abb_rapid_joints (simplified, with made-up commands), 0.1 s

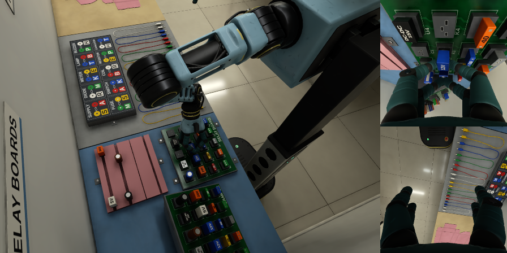R joints 96 -3 -84 69 94 -98 -18, 460 84 1183, 0 0 -100, 0 100 0, 112, tips 19 -66 131, 19 66 131, -19 66 131, -19 -66 131. L joints 25 87 -95 128 -124 68 -49, 61 370 868, -50 16 -85, -23 -97 -5, 13, tips 19 14 129, 19 -16 131, -19 -4 126, -19 5 127. Torso joints 841. Base. Camera -223 670 1684, 39 -36 -85, -55 -83 10
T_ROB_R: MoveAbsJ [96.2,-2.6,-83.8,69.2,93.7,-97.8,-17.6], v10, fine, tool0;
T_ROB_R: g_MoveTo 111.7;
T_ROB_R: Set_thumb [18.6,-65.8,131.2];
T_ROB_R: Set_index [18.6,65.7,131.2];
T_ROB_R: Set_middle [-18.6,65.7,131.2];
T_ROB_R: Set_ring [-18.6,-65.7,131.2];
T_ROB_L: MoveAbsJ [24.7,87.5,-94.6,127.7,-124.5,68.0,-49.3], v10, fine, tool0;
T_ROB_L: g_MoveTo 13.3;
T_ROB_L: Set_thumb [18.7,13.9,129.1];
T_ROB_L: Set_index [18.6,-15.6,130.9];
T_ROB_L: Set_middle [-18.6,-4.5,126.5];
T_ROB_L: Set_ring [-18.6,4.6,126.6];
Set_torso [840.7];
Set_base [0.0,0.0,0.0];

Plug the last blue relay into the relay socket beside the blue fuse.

T_ROB_R: MoveAbsJ [96.2,-2.6,-83.8,69.1,93.7,-97.8,-17.6], v10, fine, tool0;
T_ROB_L: MoveAbsJ [24.8,87.7,-94.5,128.0,-124.3,68.1,-49.2], v20, fine, tool0;
T_ROB_L: g_MoveTo 0.1;
T_ROB_L: Set_thumb [18.7,14.9,129.1];
T_ROB_L: Set_index [18.6,-14.6,130.9];
T_ROB_L: Set_middle [-18.6,-5.5,126.5];
T_ROB_L: Set_ring [-18.6,3.7,126.6];
Set_base [0.1,-0.2,0.0];
